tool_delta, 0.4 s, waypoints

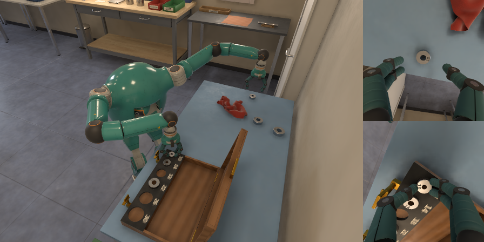R -50 874 721, 1 100 1, 97 -1 24, 22, tips 0 -20 145, 12 20 146, -12 19 146. L 492 845 1264, 0 100 0, -97 1 24, 79, tips 0 49 145, 12 -48 147, -12 -48 147. Base. Camera 931, 0 67 74, 100 0 0

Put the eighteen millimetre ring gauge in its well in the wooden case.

R500500500500500501485t500517493i500485495m500487495 L498499547500500500474t500485500i500514500m500514500 B500500500
